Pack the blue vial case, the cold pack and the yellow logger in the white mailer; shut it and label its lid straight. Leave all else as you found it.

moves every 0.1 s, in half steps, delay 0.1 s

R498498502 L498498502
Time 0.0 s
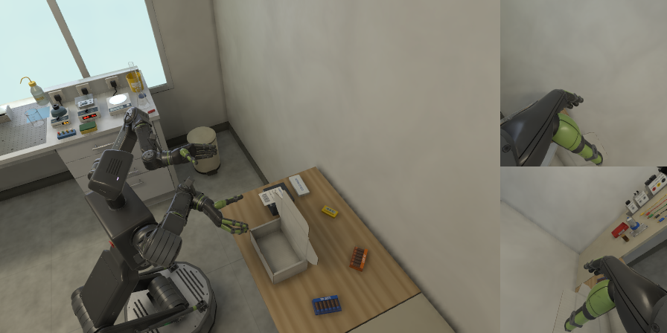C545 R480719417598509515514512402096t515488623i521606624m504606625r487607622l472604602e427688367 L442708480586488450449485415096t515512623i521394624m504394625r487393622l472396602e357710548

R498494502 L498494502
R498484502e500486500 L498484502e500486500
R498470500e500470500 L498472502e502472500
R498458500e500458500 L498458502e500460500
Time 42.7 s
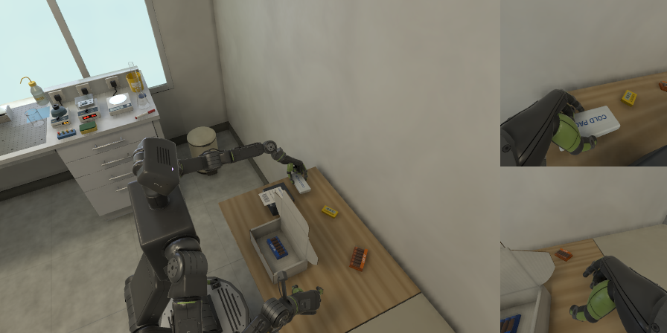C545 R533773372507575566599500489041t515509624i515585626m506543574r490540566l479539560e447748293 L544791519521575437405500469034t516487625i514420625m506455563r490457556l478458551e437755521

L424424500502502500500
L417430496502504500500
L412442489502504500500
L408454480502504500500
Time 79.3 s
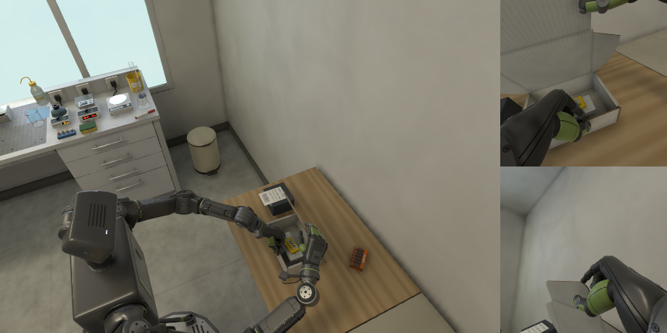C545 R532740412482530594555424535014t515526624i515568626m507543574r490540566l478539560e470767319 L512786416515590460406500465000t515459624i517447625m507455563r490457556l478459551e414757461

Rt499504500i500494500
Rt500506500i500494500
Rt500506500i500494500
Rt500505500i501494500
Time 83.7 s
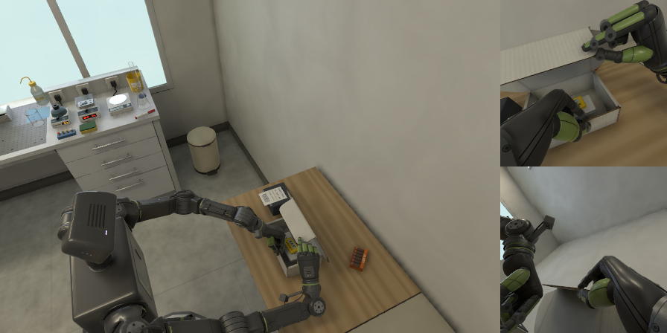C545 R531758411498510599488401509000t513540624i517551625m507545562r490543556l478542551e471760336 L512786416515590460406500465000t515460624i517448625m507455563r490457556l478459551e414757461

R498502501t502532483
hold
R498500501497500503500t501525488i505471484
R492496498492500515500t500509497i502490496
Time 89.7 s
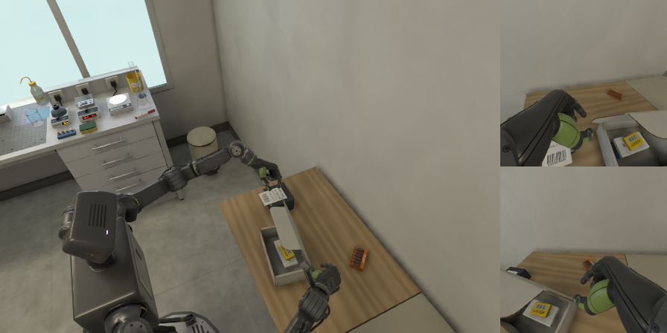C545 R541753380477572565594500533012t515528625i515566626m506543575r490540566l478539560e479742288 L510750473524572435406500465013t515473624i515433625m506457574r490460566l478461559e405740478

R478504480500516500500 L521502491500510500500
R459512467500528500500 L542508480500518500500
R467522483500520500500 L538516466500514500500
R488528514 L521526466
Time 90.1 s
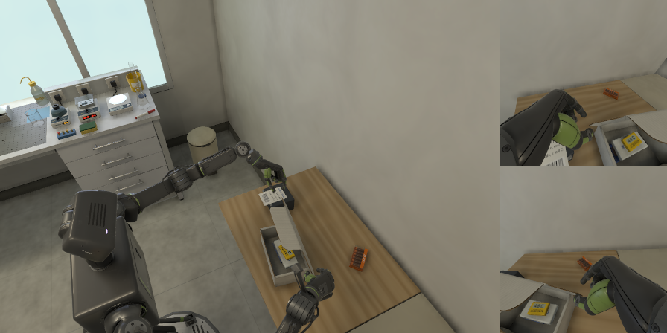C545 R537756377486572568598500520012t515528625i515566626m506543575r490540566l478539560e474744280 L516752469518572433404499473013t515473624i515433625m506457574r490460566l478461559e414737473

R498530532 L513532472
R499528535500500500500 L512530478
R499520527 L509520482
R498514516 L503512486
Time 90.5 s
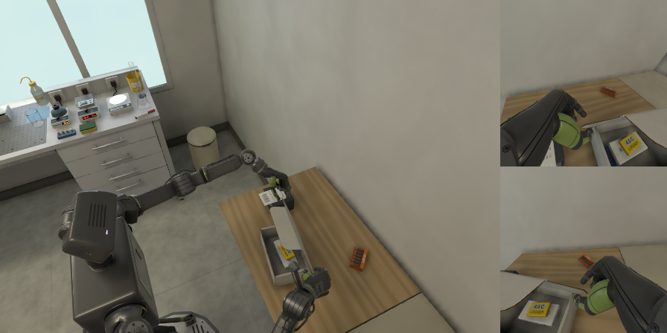C545 R537762383486572568598500520012t515528625i515566626m506543575r490540566l478539560e475747285 L520759464518572433404499473013t515473624i515433625m506457574r490460566l478461559e415740470

L500504492
hold
hold
Rt500506500i500494500 Lt500496500i500504500
hold
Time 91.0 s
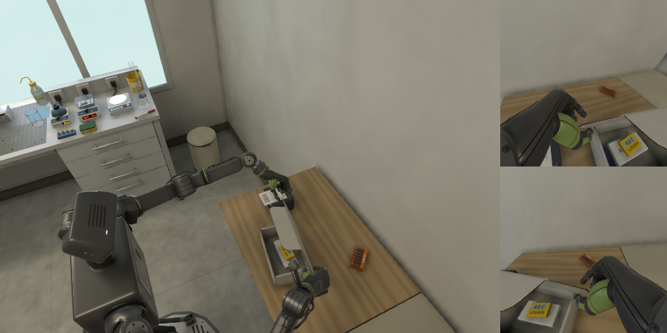C545 R537763384486572568598500520012t515528625i515566626m506543575r490540566l478539560e475747285 L520760463518572433404500473013t515473624i515433625m506457574r490460566l478461559e416741469

Rt500506500i501494500 Li500504500
R498498500t500505500i501494500 Lt500497500i501504500
Rt500505500i501494500 Lt500497500i501504500
Rt499505500i500494500 Lt500497500i500505500
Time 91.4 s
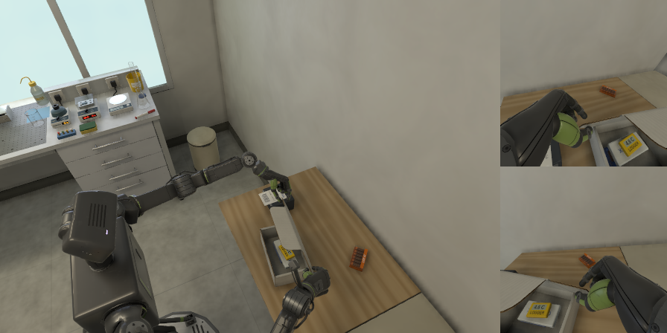C545 R537763384486572568598500520002t515535625i516559626m506543575r490540566l478539560e475747285 L520760463518572433404500473006t515469624i515438625m506457574r490460566l478461559e416741469

Rt500505500i501494500 Lt500497500i500504500
Rt500506499 Lt500497500i500505500
Rt501507497i502492497m500500499r500500499l501500499 Lt500496500i501505500
Rt502515494i502485494m500500497r500500497l501500497 Lt500496500i501505500
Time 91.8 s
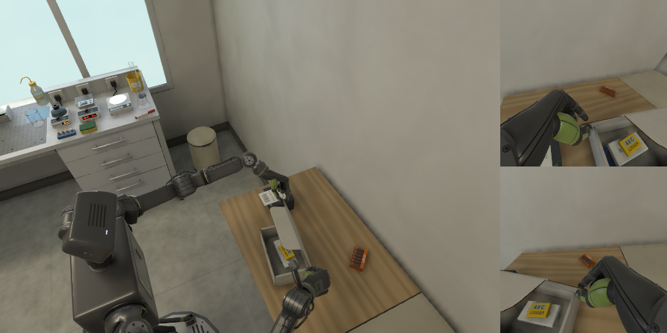C545 R537763384486572568598500520000t515539625i517553626m506543575r490540566l478539560e475747285 L520760463518572433404500473000t515465624i516444626m506457574r490460566l478461559e416741469

Rt502521491i503480491 Lt499500500i501504500
Rt503523491i503484492m500500497r500500497l501500497 Lt500496498i500505498r500500499
Rm500500497r500500497l501501497 Lt501488495i502512494m500500497r500500497l501499498
Rm500500497r500500497 Lt502480492i503517491
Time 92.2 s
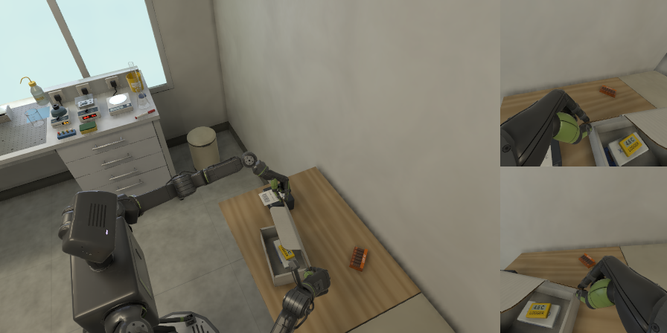C545 R537763384486572568598500520000t514539624i517551625m506544571r490540563l479539557e475748285 L520760463518572433404500473000t515464624i517448626m506457574r490460566l478461559e416741469

R496498499500502500500t503520492m500500497r500500497l500500498 L494496499t502482493m500500497r500500497l501499497
R489500501500510500500i503481492m500500497r500500497l500500498 L485498496498486500500m500500497r500500497e473514518
R482504506502520500500 L472502495498472500500m500500497r500500497l500500498
R475506510504526501500m500500497r500501498l500501498 L465504493497466497500m500500497r500500497l500500498
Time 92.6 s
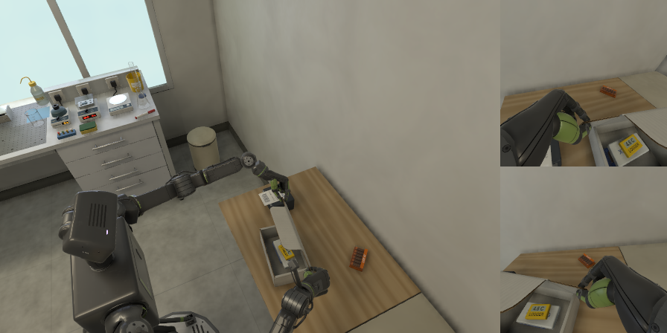C545 R537763384488572569599500517000t515540624i517552625m506544568r490540560l479539554e475748285 L520760463521572433405499469000t515461623i518449624m506456570r490460562l479460556e413742471

R473506518504528501500 L465502491497464497500m501500497r500500497l500500498
R474504522504526501500t503519492i500481491m500500497r499501498 L468502488496464499500
R473504526504526501500e499524529 L470504486496464499500t505484494m500500497r500499498l500499498
R472506530506526501500t507517493i501480490m500501498r500501499l500501499e500526533 L473504483495464497500
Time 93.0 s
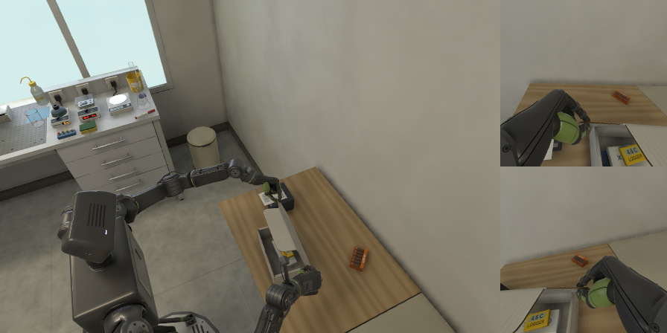C545 R533764386503570571600500497000t513542623i520552626m506544564r490541557l479540552e473752286 L513761462539570440416500445000t512460622i519449624m507456566r490460559l479460554e399749478

R469506533508526500500 L474502479493464494500t508486495m500499498r500499498l500499498
R470506536511526499500t511515494i502481491r500502499l500501499 L477502476492464492500
R470504538515524498500 L480502472490466489500t512489496i501517492m500499498r499499499l500499499
R472502538516522496500t508515494 L484504467491466487500
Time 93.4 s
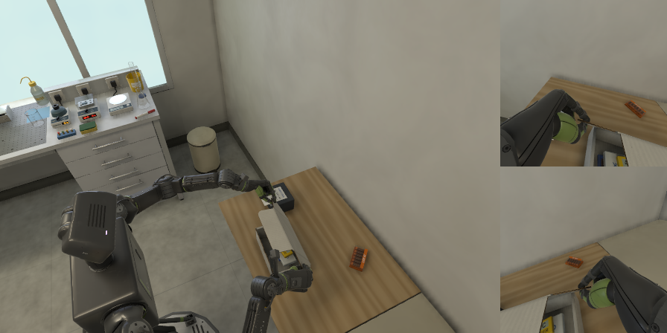C545 R530765389519567572597499475000t508544622i517553626m506545562r490542556l478541551e472758292 L508761462557566452435501424000t509455621i519448625m507456564r490459557l478459552e392754478

R473502534516522496500t508513495 L489504464491468487500t514492497i501517492r500498499
R475502535516522496500 L493502457491468487500t508492497
R475502535516522496500 L495502453491468485500
R476502537516522494500 L497502454493468486500
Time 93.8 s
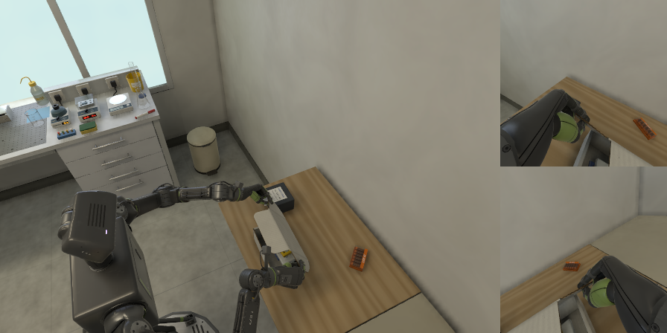C545 R527765393535558573590499457000t506550619i518553626m506545563r490543556l478542551e469766300 L505761459574557465457501410000t507451618i518448625m506455562r490457556l478458551e390764473

R475502539517520492500 L500504452493468486500e529540443
R475502541515520491500 L502504451495468486500
R475502539512520493500e485518558 L502504451498470485500
R474504539510518494500e487514559 L504502452497474487500
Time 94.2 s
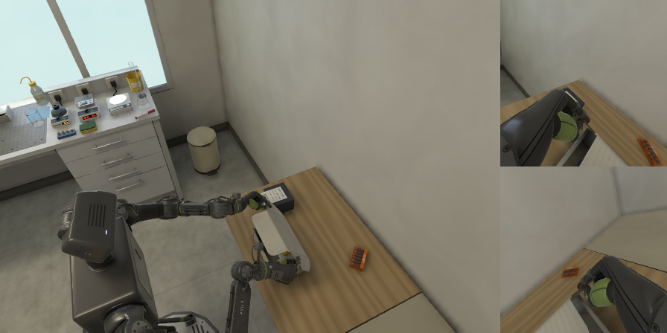C545 R524765397554547570579499439000t505553618i518552625m506546563r490543556l478542551e464773312 L504762453587547487485500401000t505447616i518449624m506455562r490457556l478458551e395774459

R475504535507518496500e486512554 L505504456498480491500
R478504528505510497500 L507502465499490496500
hold
hold
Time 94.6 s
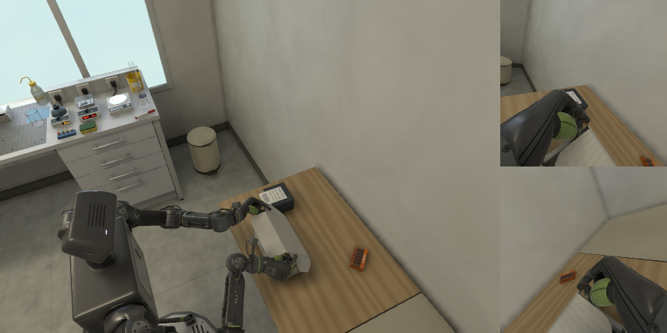C545 R523765399563543565572500431000t505554618i519551625m506546563r490543556l478542551e463774316 L503762451591542498498500400000t505446617i518449624m506455562r490457556l478458551e397776455

hold
R493500511t510504499 L505500489t509499501i502516493
R499500496t509497502i501488495m500498502r500499502l500499501 L503500505501502502500t508505503i501509496m500501503r500501502l501501501
R507498487493496504500t508485505i498503499m500499504r500499504l501498505 L503500513501508511500t506516506i499495500m500501504r500502506l501501503
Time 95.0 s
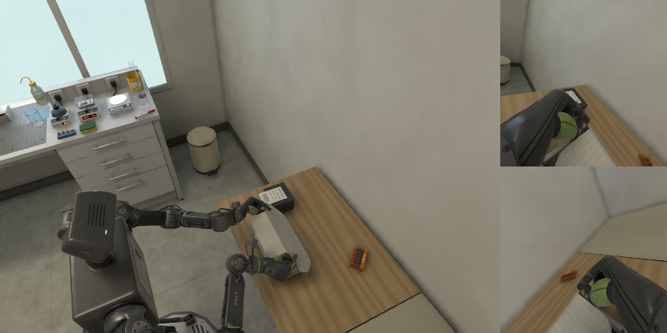C545 R523765399562543566573500432000t505554618i519551625m506546563r490543556l478542551e463774316 L503762451591542497496499400000t504447617i517449624m506455562r490457556l478458551e396776455

R513498483485488511500t508477506i497515501m500499510r500497507l501498507 L501498519502514517500t506522507i498485502m500501510l501502507
R518496480482480512500t509476506i496519502m500499509r500498507l501499506 L499498527505520520500t506522506i497481503m500501507r500501507
R522498479483474510500t509481503i496517501m500500507r500499505 L500498531507526520500t510518503i497484501m500500503l500501504
R526496480484470506500t505492501i497511500m500500504l500500502 L507496531508528518500t510511501i499494500m500500502r500501503
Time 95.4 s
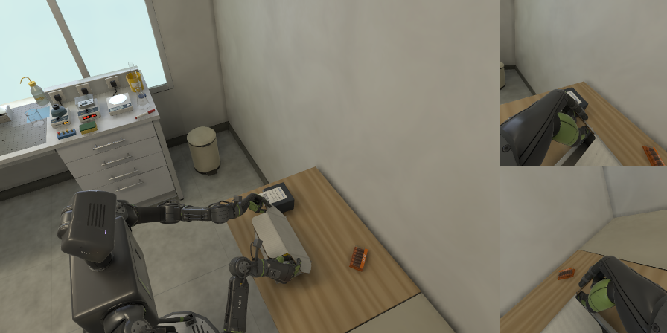C545 R525765396553552567579499438005t512532624i517561625m506543571r490540563l479539557e465772311 L503763455585551488486500401005t509467623i516438625m506456571r490459562l479460557e395773460

R529496483486468505500t501499500i497507500m500501504r500500502e524464448 L513494530507530512500t505502500i499500500m500500502r500500502l500500501
R532494490490466499500t499503500i498503500 L517494529509534506500t500497500i500502500
R533492494494464492500i499500500m500500501 L520494528510536501500t498496500i500502500m500500502e483464541
R532492498497464489500i499498500m500500499 L519494523510536494500e482468537
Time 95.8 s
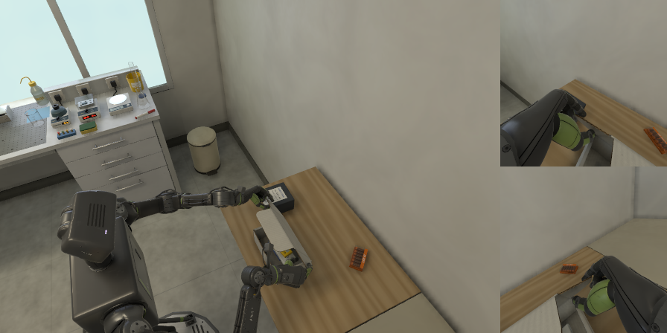C545 R531766393535561571591496458018t515526625i514573625m506544576r490540566l479539559e470765301 L506763461575561473464504407016t516475624i515432625m507457572r490460566l479461559e392766470

R529494499500464485500i501495500m500500498 L518498519509536490500e484472529
R525496500503464486500i501495500 L518498517507536489500
R523496500503466486500i501495500 L516498517507534489500
R516496500501468490500 L511498513506532491500
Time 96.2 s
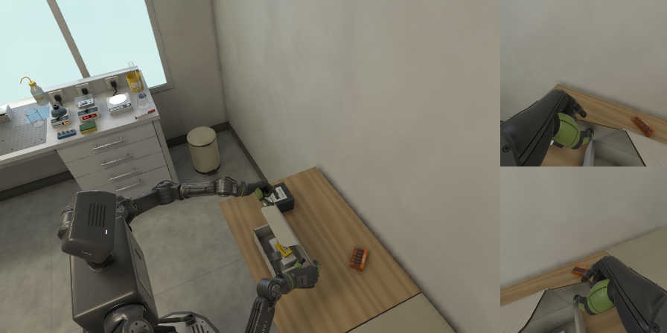C545 R537765394520559578598487484015t515527625i515569625m506544574r490540566l479539559e471759292 L510762464569559458440512421013t515473625i515433625m507457574r490459566l479460559e389759477

R511496499500474494500 L506498508505526495500
R505494497501484496500 L503496505503516497500
R500496498500494498500
L496498499500500500500t500499500
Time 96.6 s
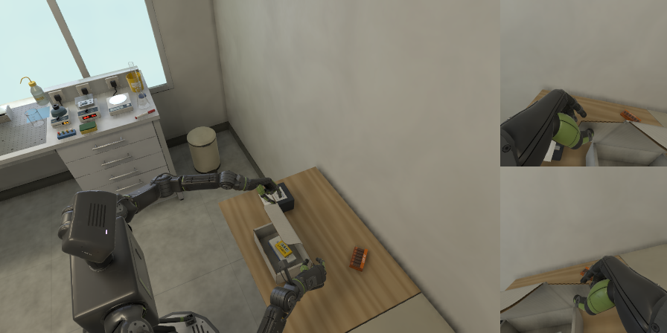C545 R540765394508558581598482503013t515527625i515566626m506544574r490540566l479539559e473754288 L512762466562558448427518434014t515473625i515433625m507457574r490459566l479460559e389752481

hold
L499498498
L497498497
R496500501500498500500 L487498495500498500500
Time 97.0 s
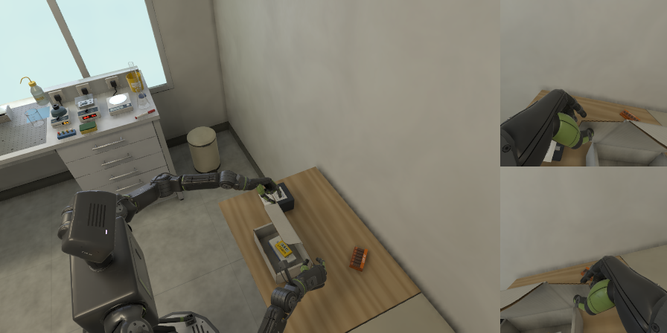C545 R540765394508558581598482503013t515527625i515566626m506544574r490540566l479539559e473754288 L512762466562558448427518434013t515473625i515433625m507457574r490459566l479460559e389752481

R494500500500496500500 L477498492500494500500
R496498499500496500500 L481498493
hold
hold
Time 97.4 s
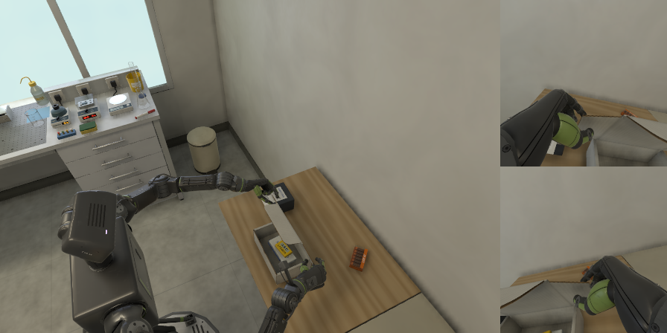C545 R539765394506558581598482505013t515527625i515566626m506544574r490540566l479539559e474753288 L509762465564558449429518432013t515473625i515433625m507457574r490459566l479460559e386754481

Rt500506500i500495500 Lt500495500i501505500
hold
Rt500506500i500494500 Lt500495500i501505500
Rt500506500i501494500 Lt500495500i500505500
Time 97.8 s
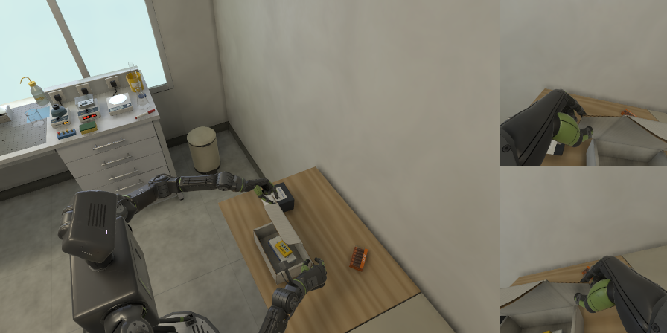C545 R539766394506558581598482505006t515532625i515562626m506544574r490540566l479539559e474753288 L509762466564558449429518432007t515469625i516437625m507457574r490459566l479460559e386754481

Rt500506500i501494500 Lt500495500i500505500
Rt500506500i501494500 Lt500495500i500505500
Rt500506500i501494500 Lt500495500i501505500
Rt500503499 Lt500495500i501505500
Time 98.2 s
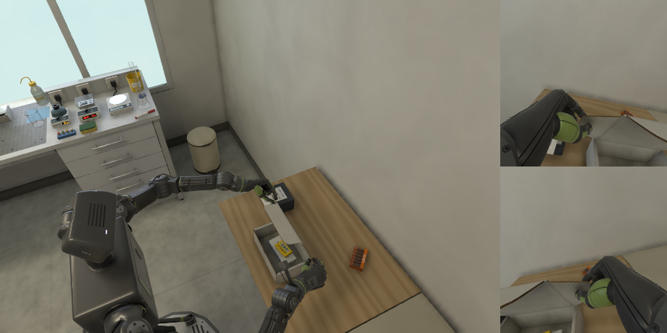C545 R539766394506558581598482505000t515538625i516555626m506544574r490540566l479539559e474753288 L509762465564558449429518432000t515462625i516443626m507457574r490459566l479460559e386754481

Rt501514494i502487494m500500498r500501498l500500499 Lt500495500i501506500
Rt503525488i505476487m500500497r500500497l500500497 Lt500493497i501507497
Rt504533482i506470481m500500497r500500497l501500497 Lt502481492i503519491m500500498r500500497l500500498
Rt505532484i506471483m500500497r500500497 Lt504470484i506529483m500500497
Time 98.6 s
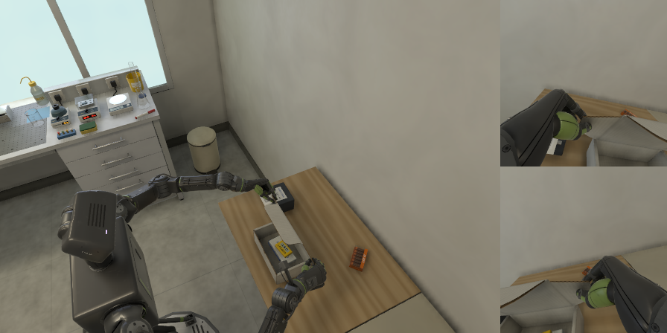C545 R539766394506558581598483505000t514541624i517553625m506544572r490540564l478539557e474753288 L509762465564558449429518432000t515460625i517446626m507457574r490459566l479460559e386754481

R499496498500502500500i506470483m500500497r500500497l501501498 L498496500t504468483i505530482m500500497l501500497
R502494500499508504500m500500497r500500497l500500498 L502494500497492505500i504530482m500500497r499500497
R507494504498514510500m500500497r500500497l500500498 L508492502494484509500m500500497l501499498
R505494505498522514500i506470482m500500497r500500497l500500498 L508494500491478510500t506469484i506530483m500500497r500500497l500500498
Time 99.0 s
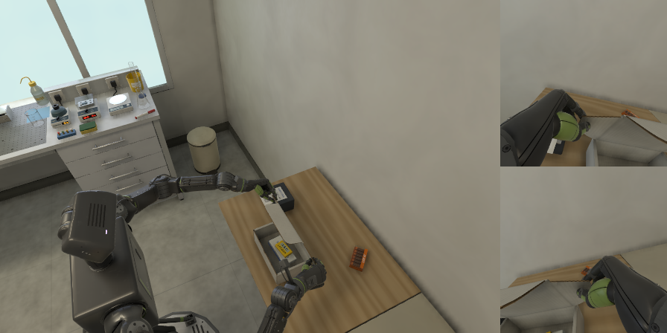C545 R540765394508559580599485502000t514542624i517553625m506544568r490540560l479540555e474753289 L510762465564559450431515429000t514458624i517447625m507456570r490460562l479460556e387755480

R499494506498526514500e507508531 L503494495491474510500m500500497r500500497l500500498
R486496505501530511500t506530484m500500497r500501498l500501498 L495496488492470508500e519516482
R478498505502532507500 L488496482493468502500t508470484m500500497r500499497l500499498
R472498505505532505500 L486498476494468499500
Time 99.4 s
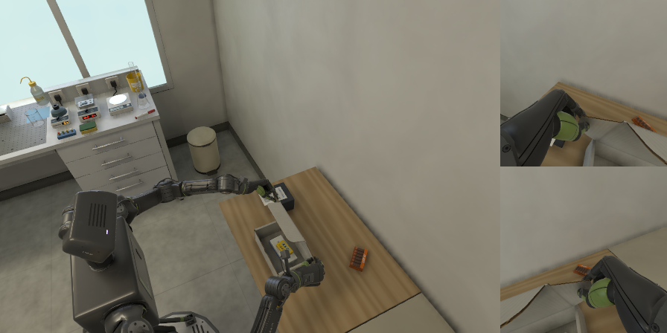C545 R540765395519560578598494481000t513543623i517553625m506544565r491541558l479540552e474756294 L511762465569560460446506416000t512457623i517447625m507456566r490460559l479460554e391757477

R469500509505530503500t508529485i506469482m500501498r499501499l500501499 L485498469494468499500
R467502514506528501500 L488498466495470497500m500499498r500499498l500499498
R466502518508526502500 L491500463495476497500
R473500518506514501500t509526486r500502499 L495500470495486497500t511473486i507532481r499499499
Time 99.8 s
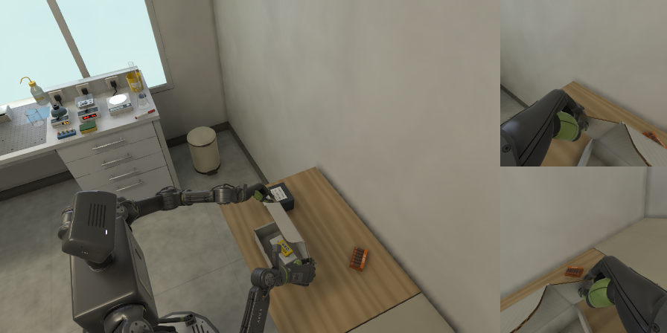C545 R536765395535558573591496459000t512545622i517555626m506545563r490542557l478542551e472762301 L508762462578558476468503405000t511455622i516446626m507456564r490458556l478459551e393764471

hold
R491498510 L502498486t511474486i507532482r500499500
hold
hold
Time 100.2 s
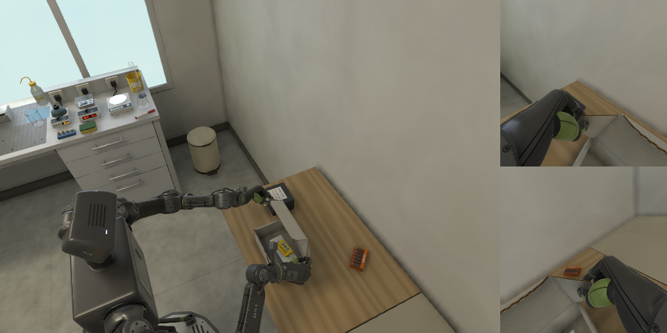C545 R534765396539557572589498454000t514544623i517555626m506545563r490543556l478542551e471765304 L507762461580557479473502404000t513456623i516445626m507455563r490458556l478458551e395766468

hold
R486500513504512501500 L502500478499490498500
R479504517506524500500 L503502466497476495500
R473506524509530498500e487520559 L503504457496472493500
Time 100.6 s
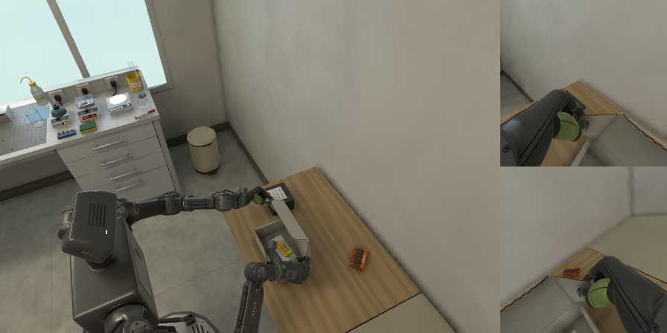C545 R533765397544556570586499448000t515544623i517555626m506545563r490543556l478542551e470765306 L507762459581556484479501402000t513456623i516445626m507455563r490457556l478458551e396767466

R471504526509530496500 L501502457496472491500
R468506527512522493500 L498502458498478485500e524518456
R471506526513514489500 L500502461500484484500
R475506525511508490500 L501502465500490485500
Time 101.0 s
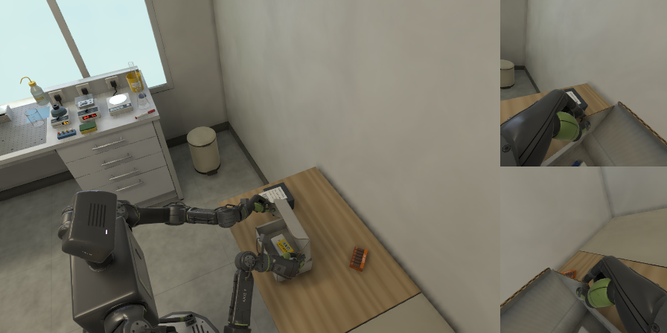C545 R529766400559548564574500432000t516543623i517554625m506545563r490543556l478542551e467770317 L508763453588548499499500400000t515457623i516446625m507455563r490457556l478458551e402772456

R477504525508504494500 L503502466501496488500
R477506525 L502504468
R476508523500498498500 L500506467
R481506518 L501502473
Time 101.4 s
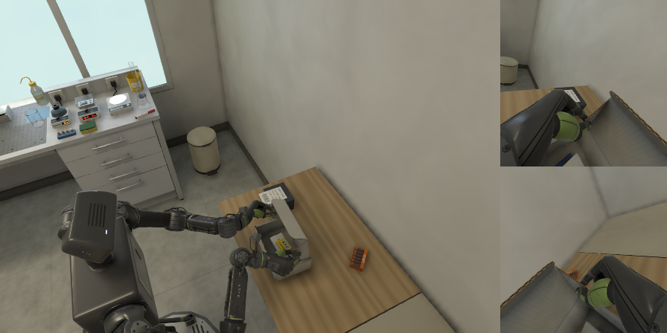C545 R526766404565543563570500428000t517542624i516555625m506545563r490543556l478542551e464773322 L508764448590542505505501400000t518459624i516445626m507455563r490457556l478458551e403775451

R486504515
hold
hold
R485506517501496502500t503528486i507467481 L500502484498514500500t503471485
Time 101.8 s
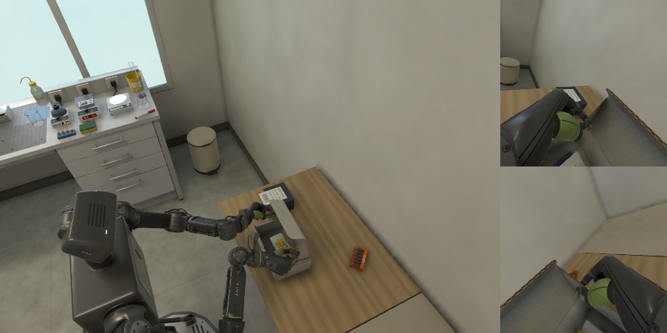C545 R525767404566542562569499428000t518542623i516555626m506545563r490543556l478542551e463773323 L507764447590543506506501400000t519458624i516445626m507455563r490457556l478458551e403776450

R478510521501500502500 L496506483498520500500
R474516522500502502500 L490510483496522499500
R470522519500502502500 L486514482496522499500
R470528513e491510504 L485522480t502471485i507534481e471506517
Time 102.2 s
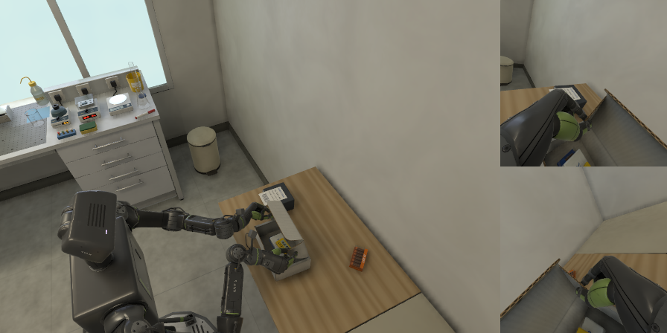C545 R523768405570542558565499424000t517542624i516555626m506545563r490543556l478542551e462774326 L505766447591542499499501400000t518458624i516444626m507455563r490457556l478458551e400776452

R473532510t502527487 L488524476
R481524510 L493518478
L501508482498510501500
hold
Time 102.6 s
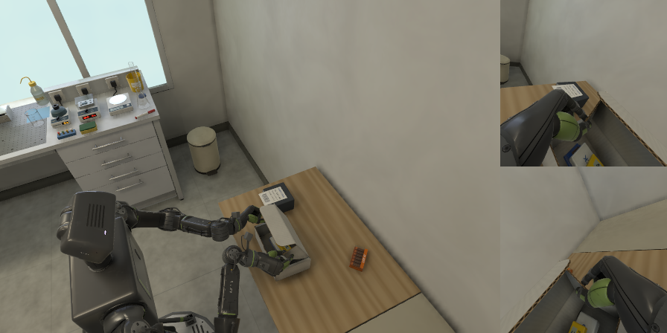C545 R519771405571541557563499423000t518542623i516556626m506545563r490543556l478542551e460776326 L503770446591542497496501400000t518458624i516444626m507455563r490457556l478458551e395778454

hold
R485520511t500524489i507468483 L496516484t502474488i507532483
R480532507t499522490i506470484 L490530481t501476489i506531484
R478538505t499520491i506471485 L488536482t501478490i506529485
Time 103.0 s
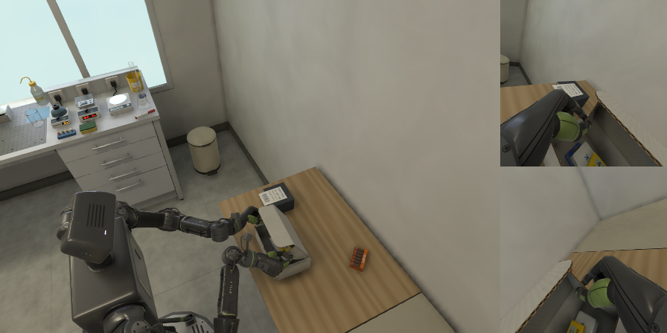C545 R519773405571541557564499423000t518542624i516556626m506545563r490543556l478542551e459776326 L502771445591542497496501400000t517458623i516444626m507455563r490457556l478458551e394778454

R483538504499488504500t499520492i505472486 L489536487t501479491i506528486
R490534499499486504500t499519492 L491532496498508501500t501480492i505528487
R495530495499484504500i505473487 L491528502498508501500i506527487
R498526493500482502500t499519492i504474487e505500458 L492522508498508501500i505527487e479496519
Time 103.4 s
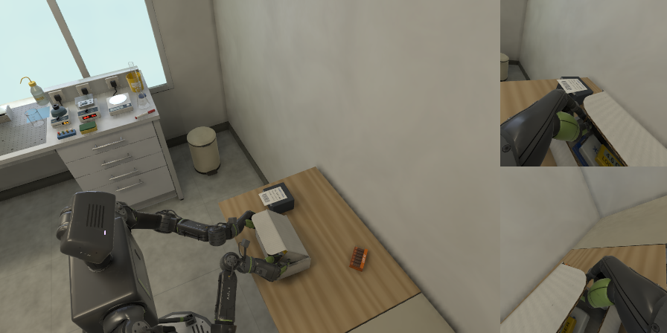C545 R516779403568541560566499425000t517541624i517555626m506545563r490543556l478542551e457779322 L499778445591542495494501400000t517459624i516443626m507455563r490457556l478458551e389781453

R500524492499484504500 L493520511e480494520
R500518494499488504500 L496512507t501480492
R499514496i504475488 L497508503
Li504525488
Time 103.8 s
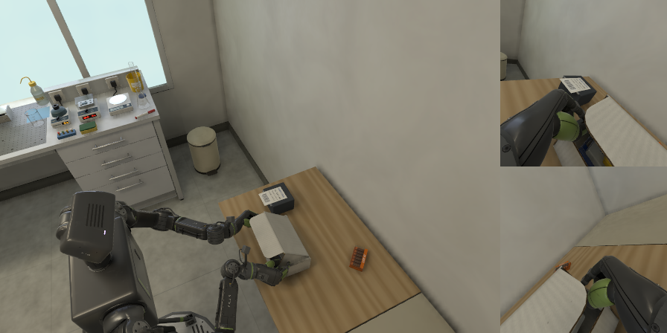C545 R517781401564541565571499430000t516540624i517554625m506545563r490543556l478542551e457779316 L498781448591541494493500400000t516459624i517445626m507455563r490457556l478458551e386780456

hold
hold
R498502500t500511496i502488495 L501502496
R494496499t500501500i500501500 L500502498
R475494492t500498500i499502500 L499504498
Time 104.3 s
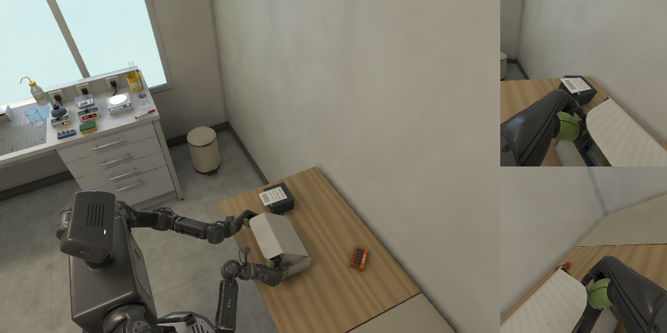C545 R517781401564541564571499430000t516539624i517554625m506545562r490543556l478542551e457779315 L497781448591541493493500400000t515459624i517445626m507455563r490457556l478458551e385780456

R453492482499494504500t500499500i499500500
R442484467498488508500t500498499i500500499e493504457 L497504495
R451476457497482514500t500497499i500502499m500500501e503492439
R486466449495476519500t500486499i500516499m500500502r500499502l500499501e520474429
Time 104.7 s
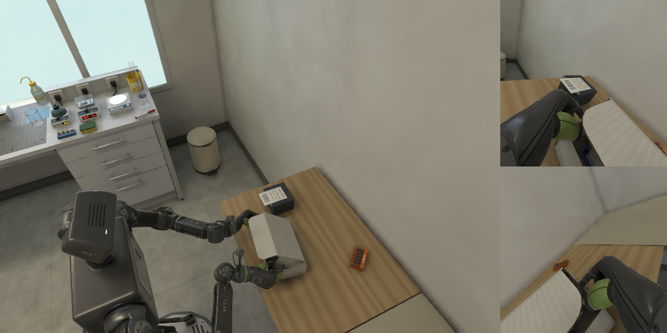C545 R509780398560544567574501433004t516533625i516559626m506545563r490543556l478542551e456780310 L498781448591541492492500400000t515460624i517447625m507455563r490457556l478458551e385780457

R521458450494472523500t499474498i499528499m500499507r500498506l501498505e535456426 Lt502478491i503520490
R538458464492470523500t499477497i499522500m500499504r500499504l500498504 L499504504
R539462485492468523500t499484497m500499508r500499506 Lt502477490
R536468503492470523500t499499500r500499505l501499503
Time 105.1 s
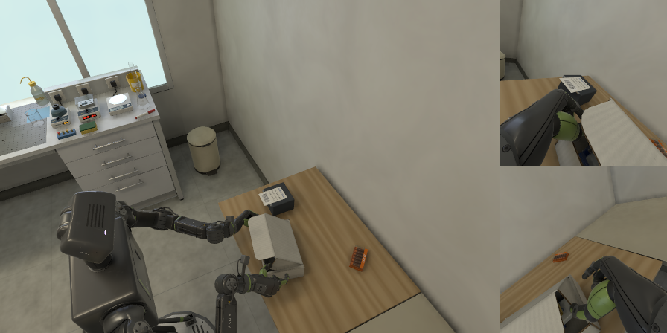C545 R509773389539555574585510448041t515508624i516582625m506544568r490541560l478540555e461773297 L497781448591542492491500400000t516461625i518448625m507455563r490457556l478458551e385780457

R537470509494470523500t500506501m500500505l501499503
R536472513494470523500t500508502
R535474515494472523500r500500501l500500502
R535474517492472523500
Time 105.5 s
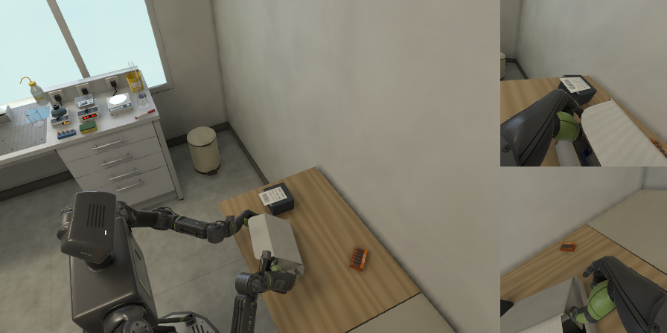C545 R518768391508565576592525469041t515508624i515584625m506544574r490540565l479538558e471761296 L498781448591542492491500400000t516461624i518448625m507455563r490457556l478458551e385780457

R533474517492470523500
R533474517494470523500
R533476517495472521500
R531478516493474521500
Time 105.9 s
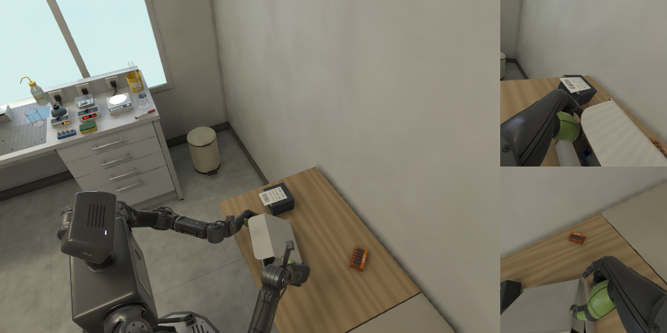C545 R524764394484568572591538485040t515509625i515584625m506544574r490540566l479539559e477754301 L498781448591542492491500400000t516461624i518448625m507455563r490457556l478458551e384780457

R527480515493476519500
R516486510498484510500
hold
R496498499500500500500 Lt503478491
